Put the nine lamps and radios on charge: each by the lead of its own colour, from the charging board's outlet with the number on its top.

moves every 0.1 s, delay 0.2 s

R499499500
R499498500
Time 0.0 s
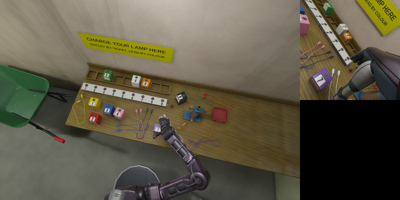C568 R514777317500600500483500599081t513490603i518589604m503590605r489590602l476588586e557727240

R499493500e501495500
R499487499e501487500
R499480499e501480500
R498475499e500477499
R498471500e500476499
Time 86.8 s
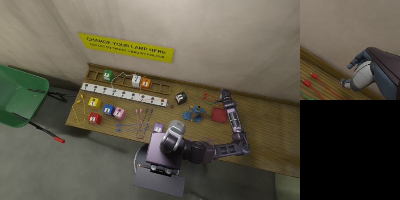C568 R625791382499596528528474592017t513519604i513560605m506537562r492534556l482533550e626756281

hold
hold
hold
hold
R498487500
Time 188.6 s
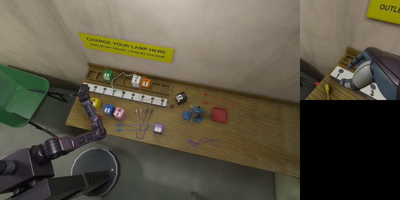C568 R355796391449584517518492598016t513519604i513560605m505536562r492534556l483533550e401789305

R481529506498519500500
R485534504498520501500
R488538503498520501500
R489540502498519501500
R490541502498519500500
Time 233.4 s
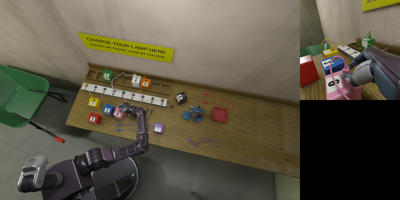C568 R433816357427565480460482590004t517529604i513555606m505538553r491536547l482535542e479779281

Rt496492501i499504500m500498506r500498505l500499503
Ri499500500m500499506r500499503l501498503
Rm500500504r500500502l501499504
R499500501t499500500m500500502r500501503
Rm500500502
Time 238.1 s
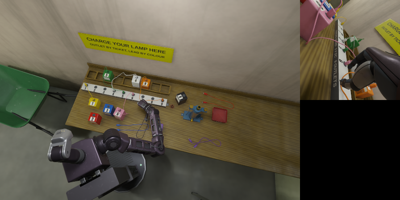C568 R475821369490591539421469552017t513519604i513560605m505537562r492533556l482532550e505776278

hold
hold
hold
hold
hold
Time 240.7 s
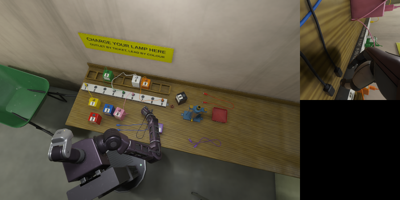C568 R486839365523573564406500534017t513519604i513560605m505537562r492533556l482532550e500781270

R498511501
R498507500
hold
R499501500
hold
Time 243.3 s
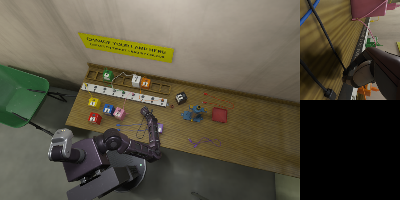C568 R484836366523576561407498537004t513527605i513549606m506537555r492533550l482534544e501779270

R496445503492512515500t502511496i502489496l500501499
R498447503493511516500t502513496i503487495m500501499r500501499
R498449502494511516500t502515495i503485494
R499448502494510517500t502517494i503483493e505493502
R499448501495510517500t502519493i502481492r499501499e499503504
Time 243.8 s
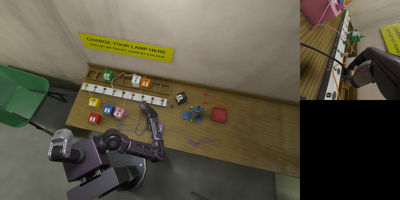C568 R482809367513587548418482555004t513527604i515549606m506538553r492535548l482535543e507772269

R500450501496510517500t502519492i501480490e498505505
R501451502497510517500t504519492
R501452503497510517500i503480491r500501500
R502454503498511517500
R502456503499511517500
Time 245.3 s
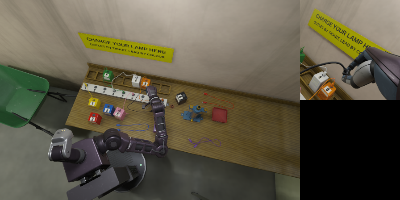C568 R489760376471583547498450587004t514527604i514549606m506538553r491536547l482535543e509771279

R509501514502517510500
R509501514503518510500
R509502514503518510500
R508506513503518509500
R507511511502518509500
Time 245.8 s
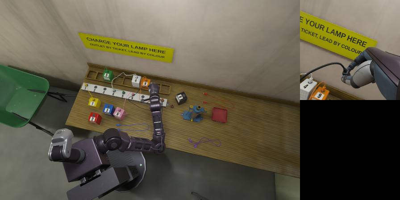C568 R494761383472576558532450581004t514527604i513549605m506538553r491536547l482535543e505777284

R504516508501518508500
R503520507500519508500
R502524506500519508500e475523509
R501527505499518508500e472522508
R501530503499518508500e468523508
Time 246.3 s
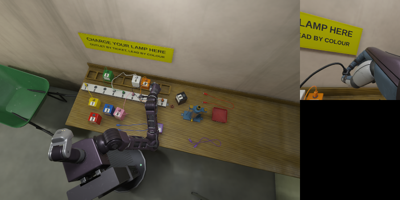C568 R498769388481572567562456565004t514527604i513549605m506538553r491536547l482535543e494788289

R500532502499518509500e464523509
R499533501499518509500
R499534501499518509500
R499536501499518509500t500509497
R498537500499518509500e461514507
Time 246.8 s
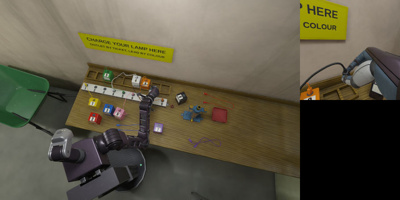C568 R499785389491571570585469543004t514527604i513549605m506538553r491536547l482535543e476799292

R498538500499518509500e471509504
R498537500500518509500e482505501
R498537500501518509500e489503500
R498539499502519509500e489503501
R498539499502518509500e486503503
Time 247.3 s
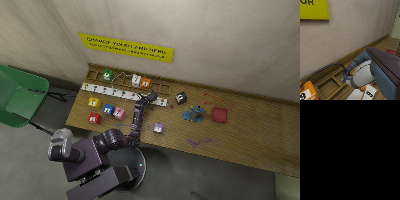C568 R498804390501571571598484514004t513527604i513549605m506538553r491536547l482535543e462804294

R498539499503518508500e487502505
R498537500503516507500e490501506
R498534499503514506500e498500505
R499527499502509505500e505499503
R499521499501506503500e510498501
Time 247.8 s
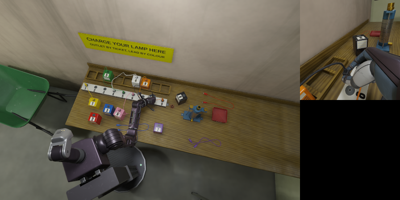C568 R498822390512568572599497486004t513527604i513549605m506538553r491536547l482535543e457805295

R500512499
hold
hold
hold
R499499500
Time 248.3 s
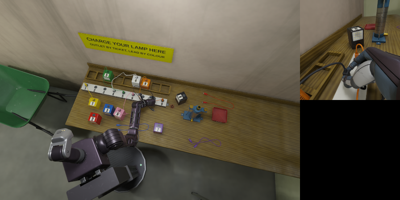C568 R498828389514568572598500481004t513527604i513549605m506538553r491536547l482535543e460804295

R499500500501500500500
R498501499504500498500e506499496
R498504498506500495500e509499492
R498505499e508499494
R499505500
R499504500500500498500
R498504500500500496500
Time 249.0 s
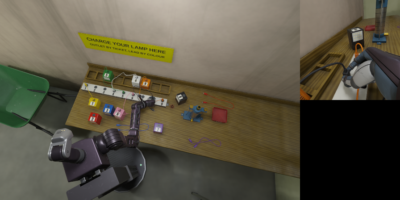C568 R498830389517563576598497481004t513527604i513549605m506538553r491536547l482535543e462804293

R497506500499500494500
R497507500499500494500t500510497i502489496e503499502
Rt500512496i502487495
Rt500514496i503485494
Rt500516495i503484493
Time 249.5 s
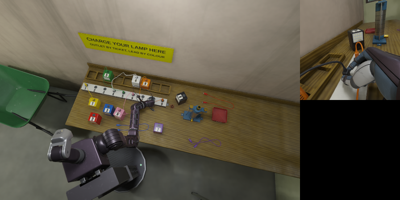C568 R497832389522562575598489481004t514527604i513549605m506538553r491536547l482535543e462804294

Rt500518494i503482492
Rt500520493i502480491
Ri502480491
hold
R500503500t501524490i503476488
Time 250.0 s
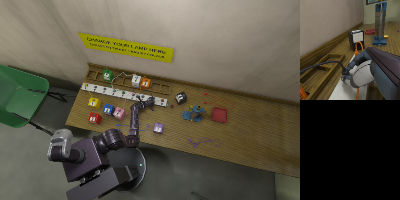C568 R497832389522562575598489481003t515527604i516548605m506538553r491536547l482535543e462804294

R500505500499500499500t501525489i505475487
R499507500499500498500
R499508500500500497500
R499510499t500525489
R499510500500500498500i505474487
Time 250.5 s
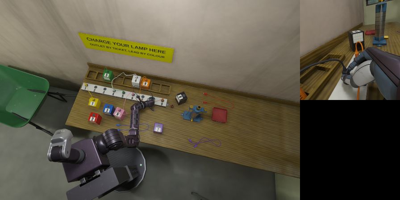C568 R498833389523562575597487481003t516528604i513548605m506538553r491536547l482535543e462804294

R498509500499500498500
R498509500
hold
hold
R499504501499500500500t498523490i505474487
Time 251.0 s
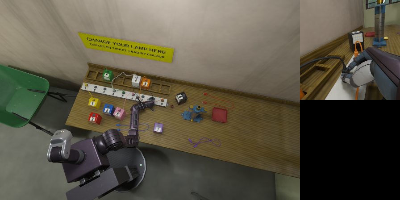C568 R498834389525560576597484481002t518529604i514549606m506538553r491536547l482535543e462804294

R499501501500500500500t496514495i502484493m500500502r500500501l500500501
R499500501t495499499i500501498m500499506r500498505l501499505
Rt495490501i499510500r500498507l501498506
Rt496489501i500511500m499499507
Rt496489501i499510501r500499504l500499503
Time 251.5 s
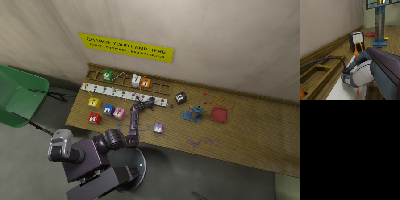C568 R498834389525560576597484481009t514524604i513554605m506537558r492534553l482533548e462804293

Rt499496500i500504500m500499503r500500502
Ri499500500
Rt501502500i500499500m500500501
R499498498i500499500
R497490492e506499491
R495480485498499501500e511498484
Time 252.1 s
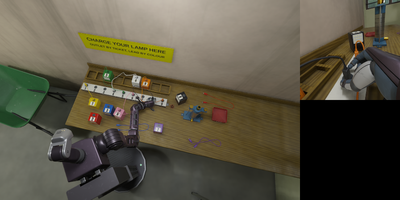C568 R498834389525560576597484481017t512519604i512560605m505536562r492534555l482533550e461804293

R495471485492495502500e517496483
R497469489487491503500e514496489
R498476494484489503500e507498497
R499484496483489503500e500500502
R500491496482489502500e496501506
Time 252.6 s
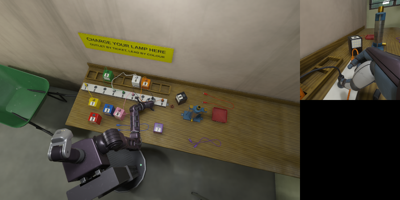C568 R496823383517569570598485490016t513519605i513560605m505536562r492534555l482533550e467803287

R500494495482489501500e495501508
R500496495482488501500e494501510
R500497494482488500500e499500510
R500498494482488499500e496501512
R500498495483489497500e477504518
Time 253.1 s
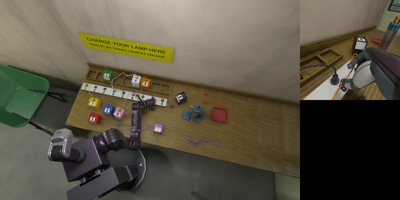C568 R496820380503589545598489516016t513519605i513560605m505536562r492534555l482533550e465803291

R499498495483489497500e456506527
R498499495482489496500e449503531
R498500494482488495500e455498531
R499501494483488494500e464495527
R499500494483488494500e474494522
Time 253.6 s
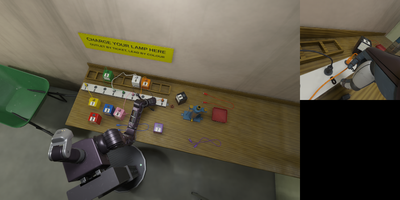C568 R496819377502598521593491536016t513519605i513560605m505536562r492534555l482533550e447805303

R499499494483488493500e481495518
R498499494484488492500e485495513
R499500494485488492500e486496510
R498500494485488491500e489497506
R498501494485488491500e496500499
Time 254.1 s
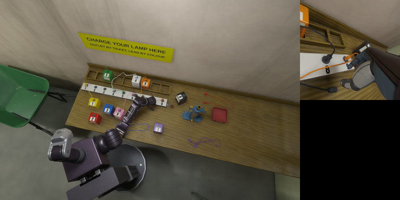C568 R497820373512599495583493556016t513519605i513560605m505536562r492534555l482533550e437802310

R498502494486487490500e503503493
R498504494487488489500
R498507495487488489500
R498509495487488488500
R497512496488487488500
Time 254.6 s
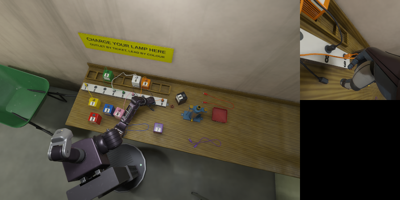C568 R497821370532592476568495573016t513519605i513560605m505536562r492534555l482533550e437803307

R497515497489487488500
R497519498490488487500e510504481
R497522499490488487500e513504480
R498523499492489488500
R498522499493490490500
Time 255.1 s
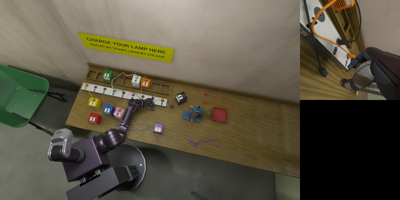C568 R496828369556576469550498587016t513519605i513560605m505536562r492534555l482533550e441805298

R498520499496493492500
R498516499497495495500
R499510499
hold
hold
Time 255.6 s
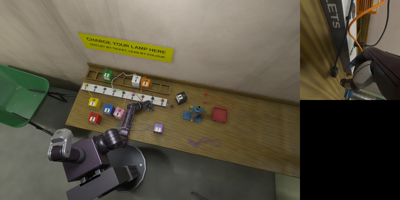C568 R496837368571564471538500593016t513519605i513560605m505536562r492534555l482533550e443806294

hold
R500503500503499505500
R500507499505498510500e512500493
R501511498506498512500e520500490
R501512498504498511500e523500490
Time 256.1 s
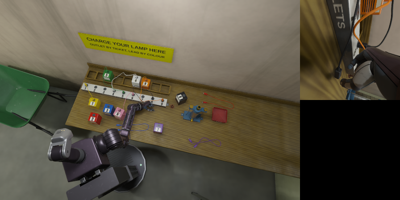C568 R496839369567569474537500593016t513519605i513560605m505536562r492534555l482533550e445806293

R500510499502498507500e518500493
R499507500501499503500e512499496
R499504500e507499499
hold
hold
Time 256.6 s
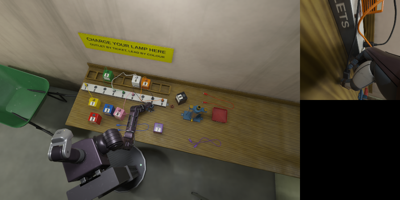C568 R497844368560577478535500594016t513519605i513559605m505536562r492534555l482533550e453806290

Rt500505500i500495500
hold
Rt500505500i500495500
Rt500504500i500494500
Rt500504500i500494500
Rt500505500i501494500
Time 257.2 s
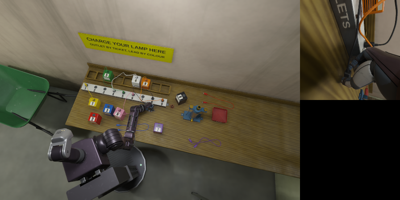C568 R497844368560577478535500594009t513524605i513555606m505536562r492534555l482533550e453806290

Rt500505500i501494500
Rt500505498i501494498
Rt501512496i502487495m500500498r500500498l500500498
Rt502519492i503480491m500500497
Rt502518493i503483493r500500498l501500498
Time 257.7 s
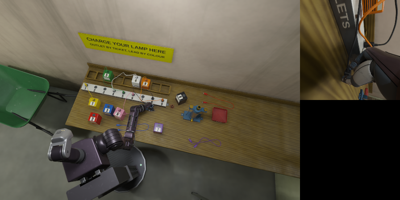C568 R497844368560577478535500594004t512527605i513550606m505537563r492534555l482533550e453806290

Rt502516494i501486494m500500497r500500498l501501498
Rt504516494i499484492m500500497r500500498
Rt506517494i501483492r500500498l500500498
Rt505512497i501489496m500500497r500500498l500500498
Rt505510497i501491497r500500498
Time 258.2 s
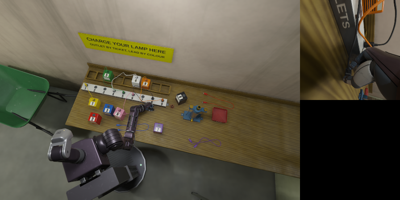C568 R497844368560577478535500594002t511528604i514549605m505537558r492534552l483534547e453806290

Rt503509497i501493498m500500498r500500498l500500498
Rm500500498r500500498
R499496500501500501500i501492497m500500498r500501498l500501498
R499486500503500503500t501509497
R500476499505500505500
